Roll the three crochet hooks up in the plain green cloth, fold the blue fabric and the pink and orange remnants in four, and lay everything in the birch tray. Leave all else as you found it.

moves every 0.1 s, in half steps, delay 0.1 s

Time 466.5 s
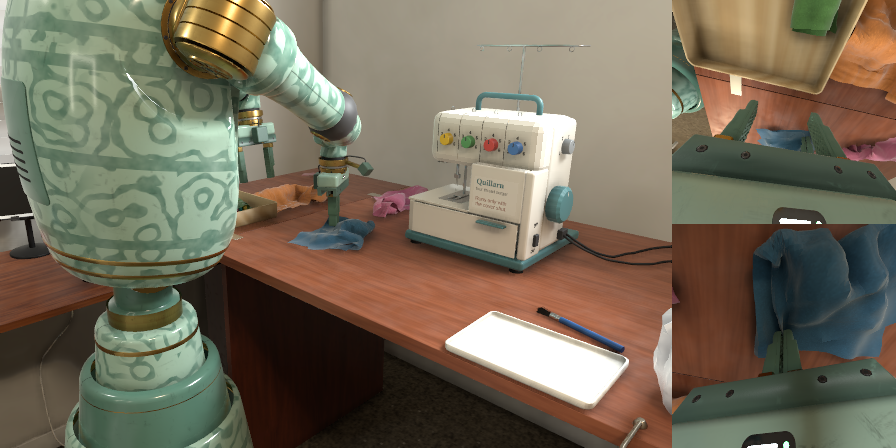C518 R500605566500600500474500404002e501531496 L457579576513598488570500571070e383512607

hold
R502496499500498500506 L500500500500500500496
R503486495500492500500 L501500502
R502474490500482500500 L504498502500500500496
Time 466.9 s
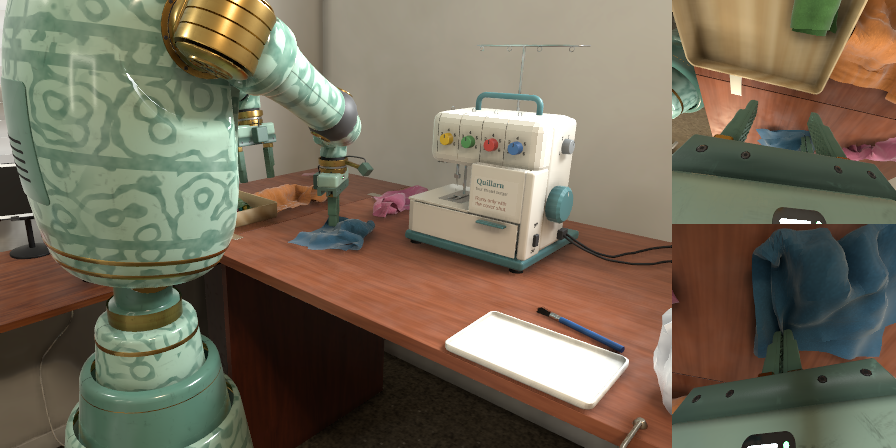C518 R500604566500600500475500403002e502531495 L457579577513598488570500571066e383512607

R503460485500472500500e544486481 L505498503500500500496
R504450480500464500500 L507500505500500500496
R508450475498460501500 L512500505500500500496
R508456472498460501500 L518500506501500502496
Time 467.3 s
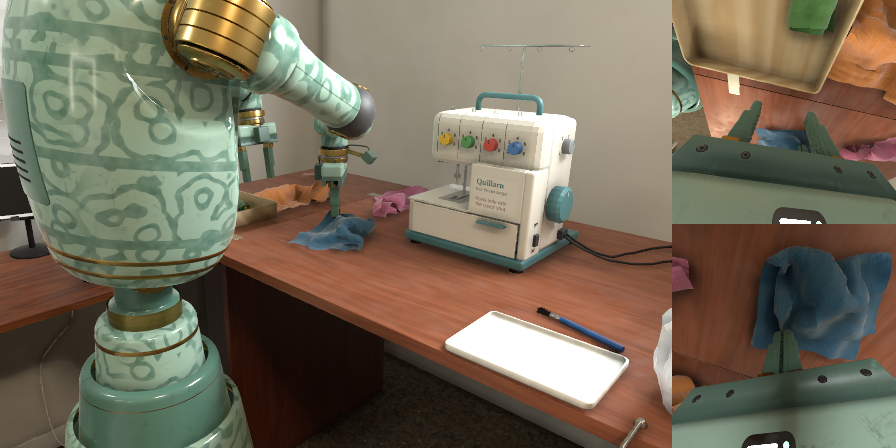C518 R501595563500600501497501400002e512528490 L459579578513598487570500571058e385512607

R508466475498460501500 L518500506503500503496
R507476478497460500500 L517502504504500505496
R509482479499460498500 L517502501505500503496
R509486479500462500500 L518502503505500503496
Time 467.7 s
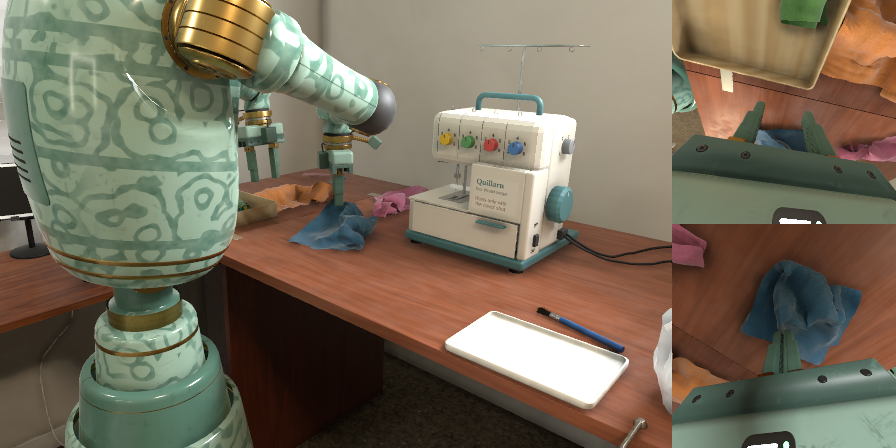C518 R503589558500600500526500404002e519526486 L462579579510599489570501571050e390513608

R509486477498462501500 L521502503505500506496
R509488474497460500500 L524502503505500506496
R512488474499460498500 L524502503505500503496
R510488475500460500500 L523502502505500503495
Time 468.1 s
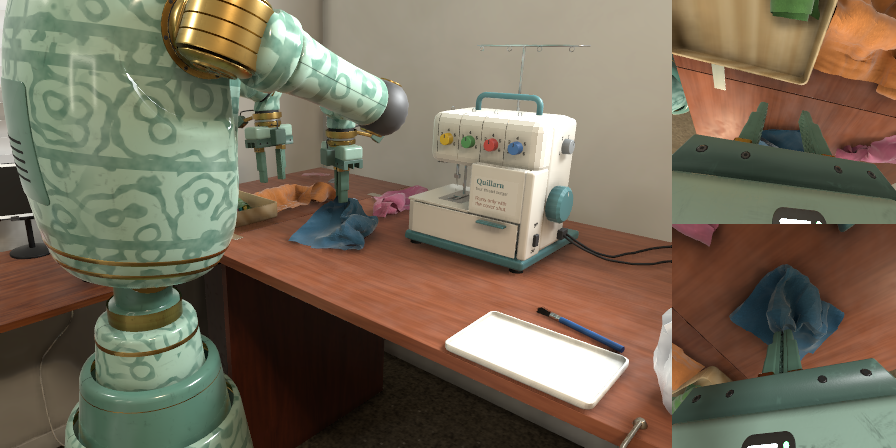C518 R505586553500600500554500416002e523526481 L467580579507600493570500571042e397514608

R508488475498462501500 L524502503505500506500
R509488474498462501500 L524502503504500505500
R510490475500460500500 L523504502505500503500
R510492475499460498500 L523504502505500503500
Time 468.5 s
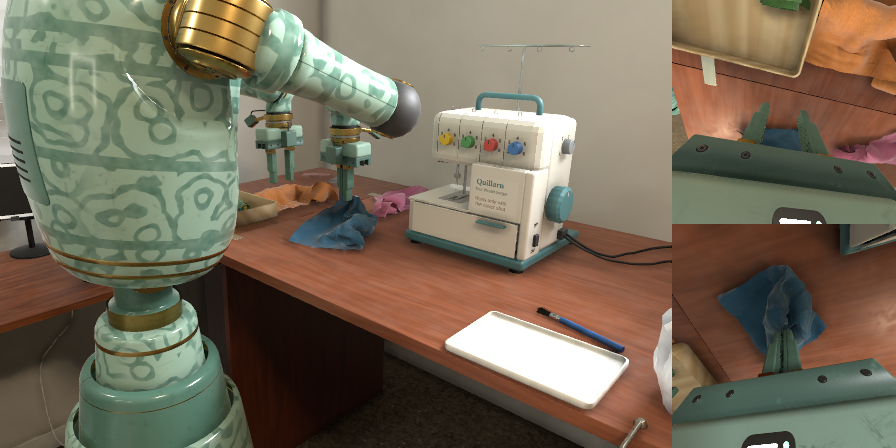C518 R508584547500600501576501435002e527526476 L472581580503600496570500571039e405515608

R512494474497462500500 L524504501505500506500
R513494476497460500500 L524504498504500505500
R513498476498460501500 L527504495
R513498476500462500500 L530506493
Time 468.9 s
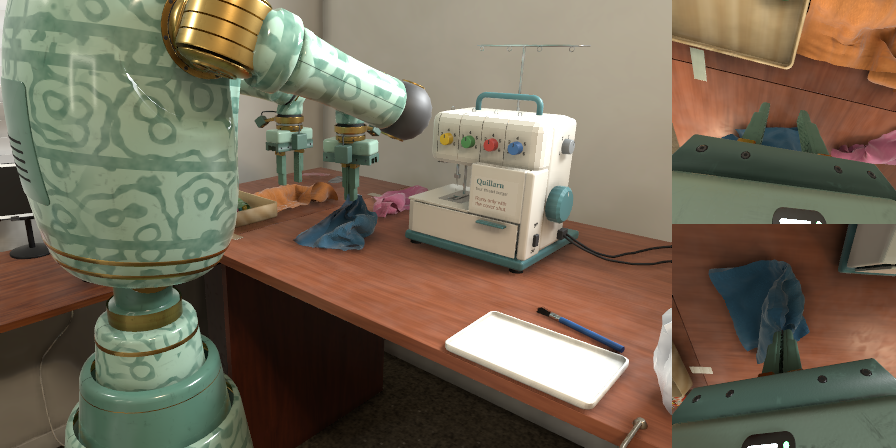C518 R510583542500600500592500460002e530527471 L478582580500600499570501571039e412516606

R513500476500462500500 L531508490
R516502476499460498500 L531510487
R516504476497460500500 L531510487
R515506474498460501500 L531510487
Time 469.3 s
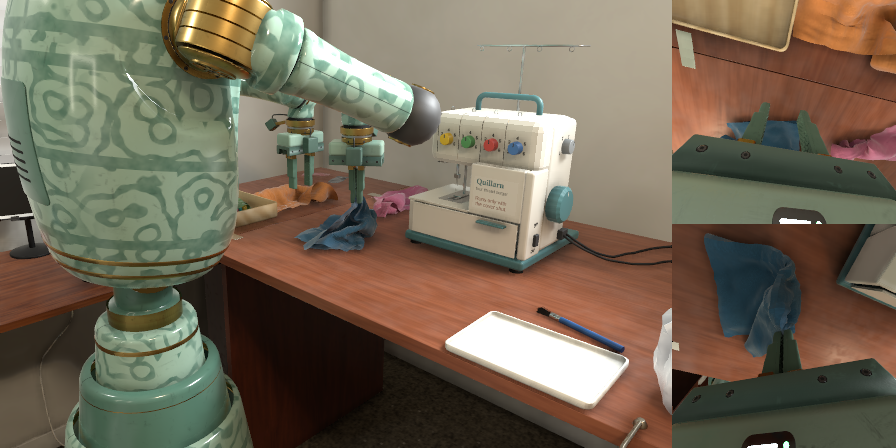C518 R514583537500600500599500488002e533528466 L485584578500600499570501571039e419518604

R515508474500460500500 L532510486
R516506476499462498500 L532508486
R516506476499462498500e502514475 L532508486
R516506476498460501500 L531510487
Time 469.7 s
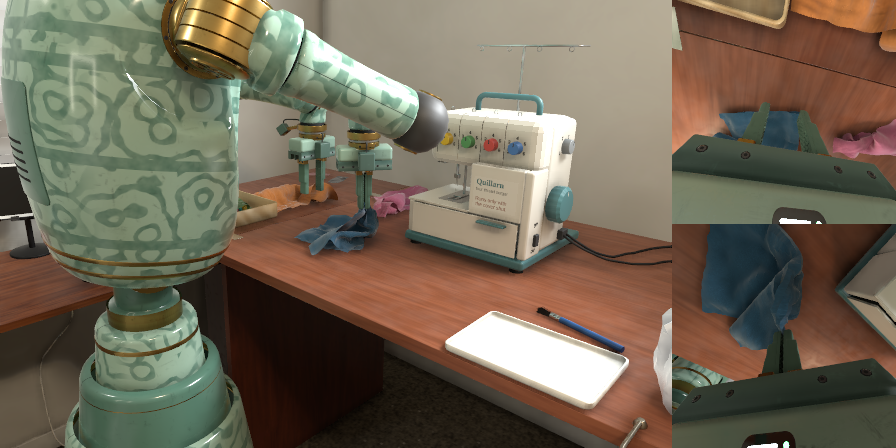C518 R517584532500600500598500517002e534530460 L492586575500600499570501571039e426520601

R515506474500460500500 L531510487
R516506476500462500500 L528510487
R513506481499470498500 L524508488
R508504488499480498500 L516504491
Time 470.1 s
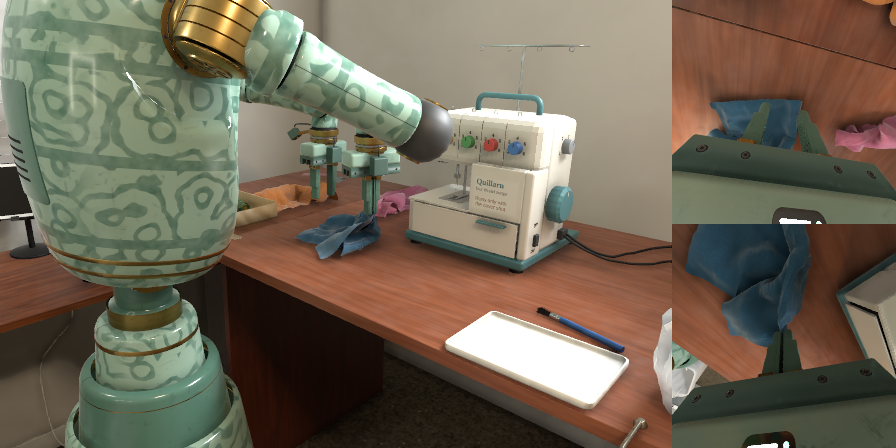C518 R521586527500600500589500545002e535532455 L498589572500600499570501571039e432521598

R502500493500490500500
R500498497 L502500499
hold
hold
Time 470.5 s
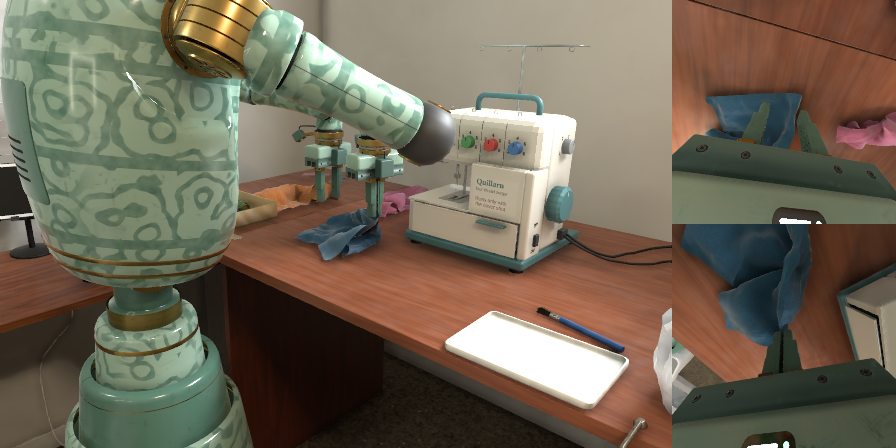C518 R521586526500600500586500551002e535533454 L500589572500600500570500571039e433521597

L504506502501500502497
L508516503
L513526502
L517530504
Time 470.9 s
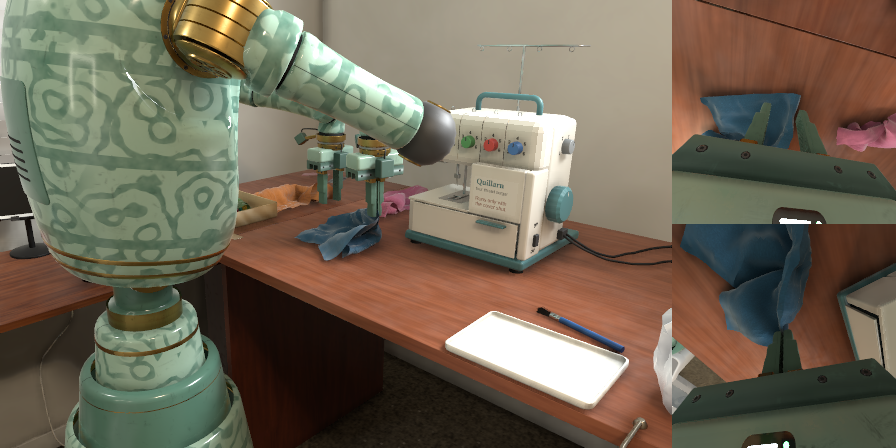C518 R521586526500600500586500550002e535533454 L501593572499600500570501571036e435523596

R499500498500498500500 L517534504
L512536505
L507536502
L503536500
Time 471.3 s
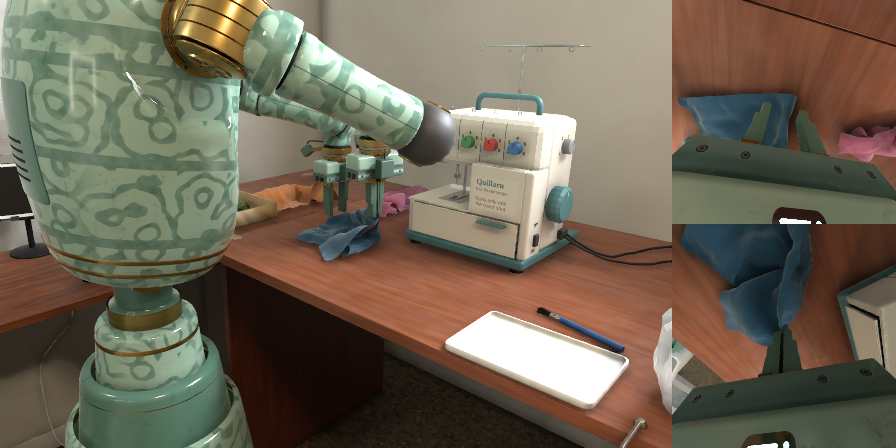C518 R521587526500600500586500551002e535533454 L504600573499600500570501571036e437528592

L502530499
L500520500
hold
L500502500
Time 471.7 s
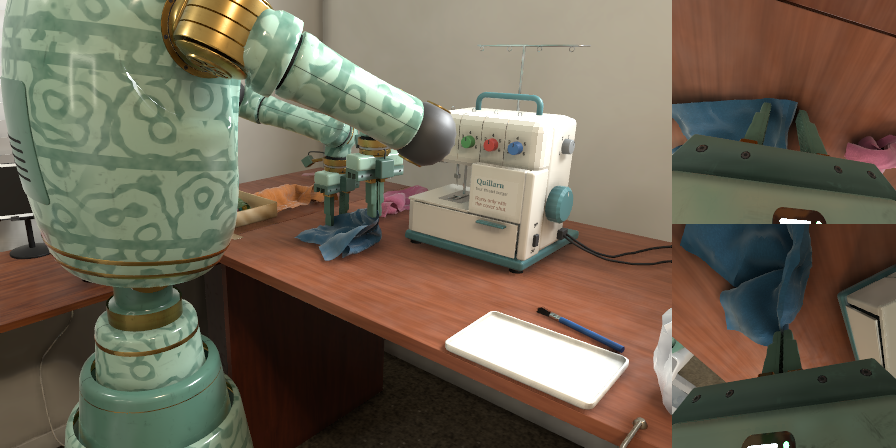C518 R521587526500600500586500551002e535533454 L505605573499600500570501571036e438530591

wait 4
L497498500
hold
hold
L499498498
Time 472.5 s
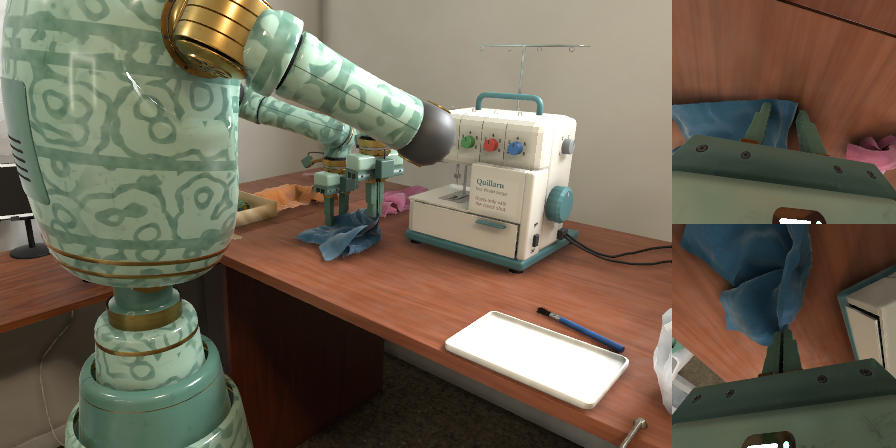C518 R521587526500600500586500551002e535533454 L504605573499600500570501571036e437530591

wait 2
L499498498502500499496
hold
L497498497500500500496
hold
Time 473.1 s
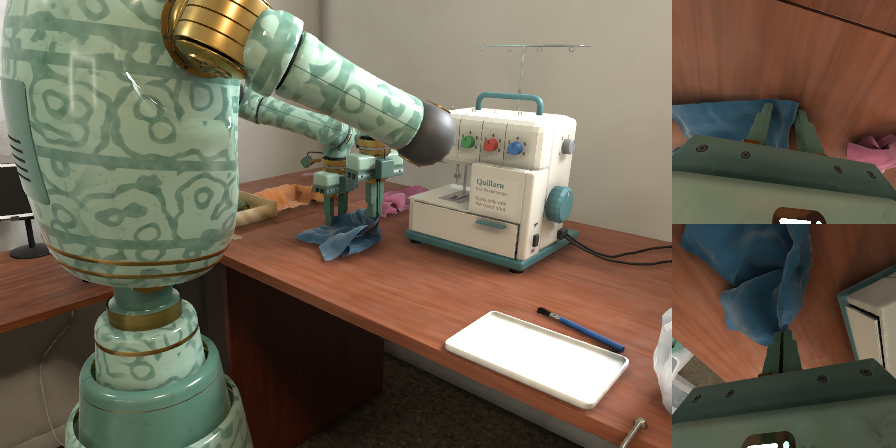C518 R521587526500600500586500551002e535533454 L504605573500600500570500571029e437530591

L496500498500500500496
L495500497
L496500495500500500496
L497498497
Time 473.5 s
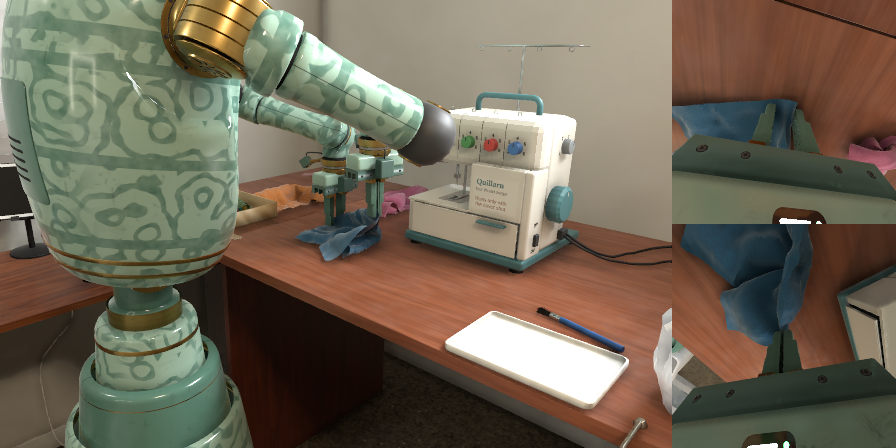C518 R521587526500600500586500551002e535533454 L503605572500600500570500571021e437530591

L497498497500500500496
L496498495
L496500495500500500496
L497500497
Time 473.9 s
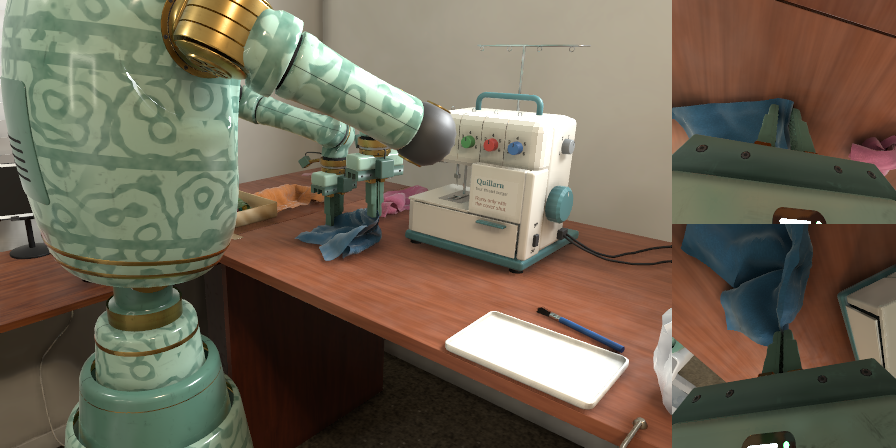C518 R521587526500600500586500551002e535533454 L503605571500600500570500571013e436530591

L497500497500500500497
L496498495
L496498495500500500497
L497498497
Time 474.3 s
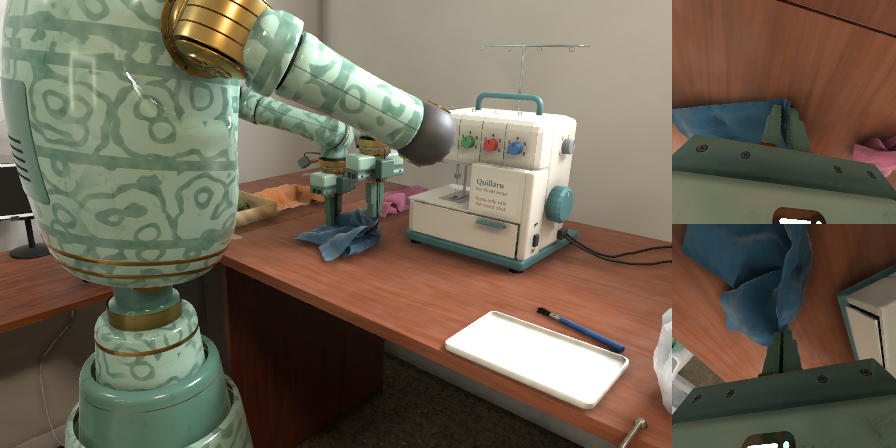C518 R521587526500600500586500551002e535533454 L502605571500600500570500571004e436530592

L497500497499500498497
L496500495
L495500497500500500500
hold
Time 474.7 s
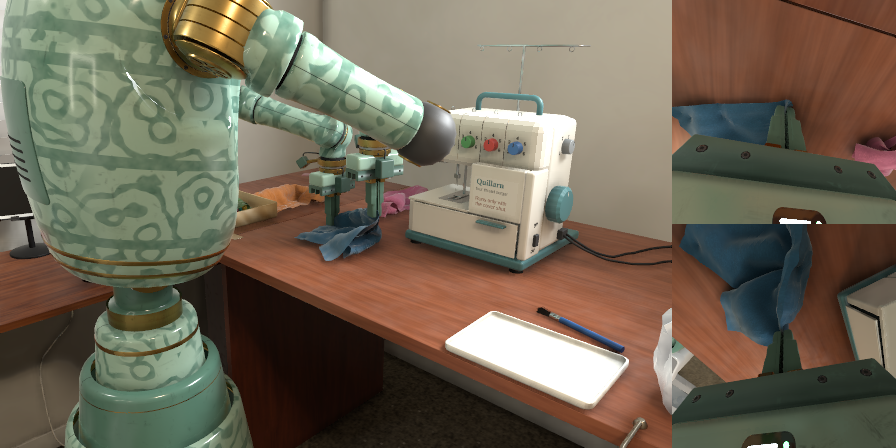C518 R521587526500600500586500551002e535533454 L502605570500600500570500571002e435530592

R500498500
L500500500500500500506
hold
hold
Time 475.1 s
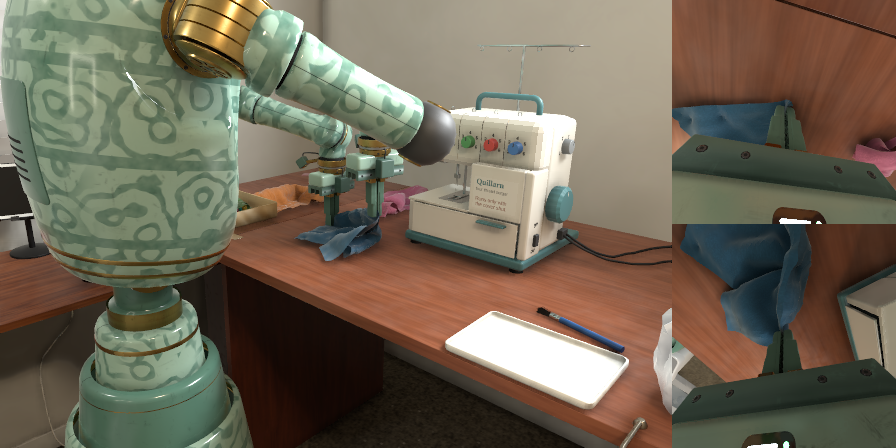C518 R521586526500600500586500551002e535533454 L502605570500600500570500571002e435530592

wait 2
R497494500 L497488500
R497486500 L493474501500502500500
R499480498 L490460503500504500500
R497476497500498500500 L487450503500504500500
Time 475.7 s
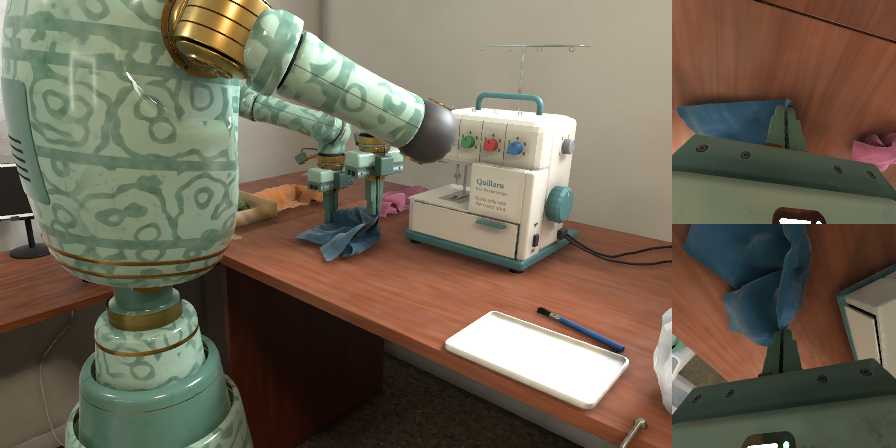C518 R521584526500600500586500551002e536531454 L500600571500600500571500570002e434528594

R497474497 L485446505500506500500
R497474497500498500500 L485444505500506500500
R495474497 L484446503498504501500
R493472495500498500500 L484448503498504501500
